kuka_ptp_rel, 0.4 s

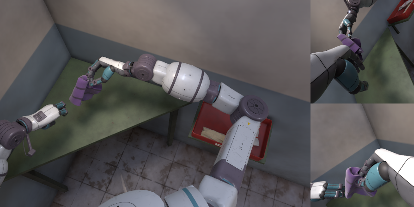R joints 92 54 -63 108 95 -35 54, 741 -51 306, -15 86 -49, 98 18 1, 1, tips 22 49 151, 29 71 154, 6 70 154. L joints 80 58 -50 120 77 -53 -18, 682 141 214, 32 -11 -94, -36 91 -23, 39, tips 21 -29 153, 30 -88 154, 6 -88 154. Torso joints 452. Base. Camera 111 -87 1286, 40 -16 -90, -38 -92 0

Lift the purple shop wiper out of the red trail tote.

R: PTP_REL {A1 -4.97, A2 -0.09, A3 3.19, A4 -1.33, A5 7.46, A6 3.73, A7 -6.48}
R: GRIP(0.0)
L: PTP_REL {A1 -3.96, A2 0.30, A3 3.15, A4 -1.58, A5 4.61, A6 5.87, A7 9.64}
L: GRIP(39.4)
